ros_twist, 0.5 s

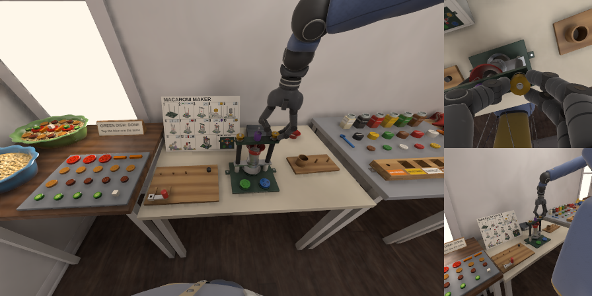R 639 -134 240, 1 0 -100, -17 -99 -1, 19, tips 0 -21 176, 15 20 178, -15 20 177. Head 8 42. Camera 138 7 587, 74 11 -67, 14 -99 0

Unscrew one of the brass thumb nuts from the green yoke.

twist: {linear: {x: -0.004, y: -0.002, z: 0.001}, angular: {x: 0.00, y: -0.01, z: 1.85}}
gripper: {position: 0.004}
thumb: {thumb_x: 0.000, thumb_y: 0.000, thumb_z: 0.000}
index: {index_x: 0.000, index_y: 0.000, index_z: 0.000}
middle: {middle_x: 0.000, middle_y: 0.000, middle_z: 0.000}
head: {pan: 0.00, tilt: 0.00}
